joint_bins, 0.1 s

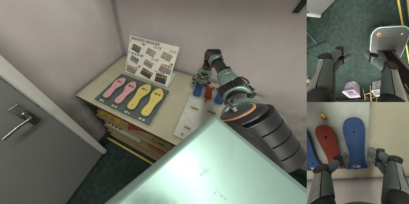R joints 27 56 46 48 -90 -62, 425 -704 906, 0 1 -100, 89 45 1, 47, tips 0 -33 145, 12 32 146, -12 32 146. L joints -38 9 128 0 -92 89, 207 289 774, -3 13 -99, -11 -99 -12, 30, tips 0 24 145, 12 -23 147, -12 -23 147. Torso joints 758. Base. Head -36 52. Camera 112 -46 1512, 50 -36 -79, -59 -81 0

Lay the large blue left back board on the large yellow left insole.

131 127 123 126 129 125 97 128 128 128 128 128 128 128 128 128 128 128 128 128 128 128 61 128 128 128 128 128 128 128 128 128 128 128 128 128 128 128
